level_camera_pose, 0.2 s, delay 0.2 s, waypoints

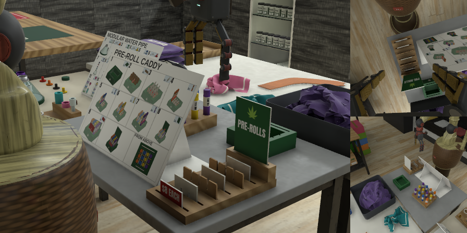R 74 296 1093, 0 100 1, -42 -1 91, 132. Base. Camera 598, 0 35 94, 100 0 0
R518574523500600501458499591132 B500500500

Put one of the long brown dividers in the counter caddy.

R518574526500600500458500591132 B524584501
